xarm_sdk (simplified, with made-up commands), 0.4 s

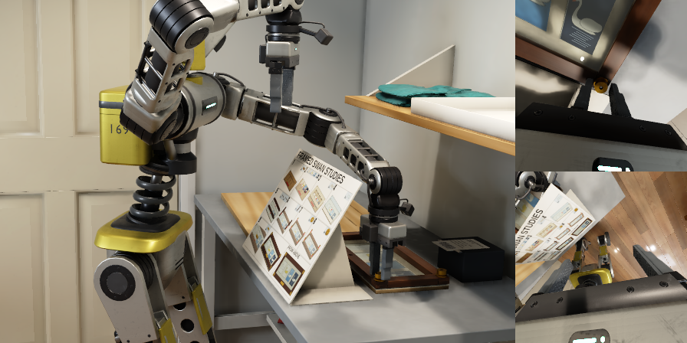R 303 -157 435, 0 0 -100, 0 -100 0, 110. L 508 16 48, 0 0 -100, 64 -77 0, 31. Base. Camera 577 -1622 600, -21 96 -20, 98 22 3
right.set_servo_cartesian([303.5, -157.0, 434.7, -180.0, 0.0, 0.0])
right.set_gripper_position(850)
left.set_servo_cartesian([508.3, 15.6, 47.6, 179.8, -0.1, 40.0])
left.set_gripper_position(238)
base.move(0.0, 0.0, 0.0)

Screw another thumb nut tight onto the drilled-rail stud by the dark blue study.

left.set_servo_cartesian([508.4, 15.4, 47.8, 179.8, -0.1, 17.9])
left.set_gripper_position(91)
base.move(0.0, -0.1, 0.0)
